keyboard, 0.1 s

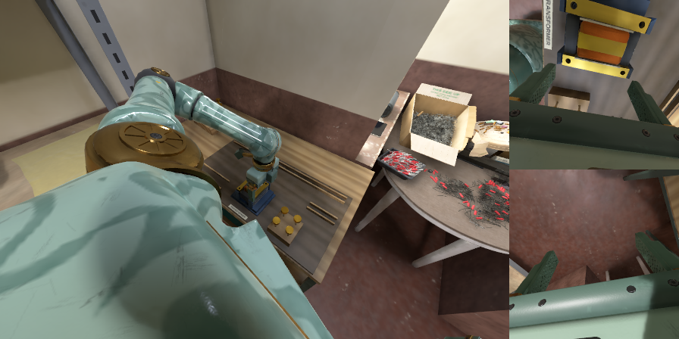R 375 461 -76, 1 100 0, -51 1 86, 110. L 27 513 375, 0 100 -1, 64 0 77, 103. Base. Head 60 48. Camera 1437, 0 74 67, 100 0 0

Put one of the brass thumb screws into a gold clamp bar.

L> d6 r14 s4
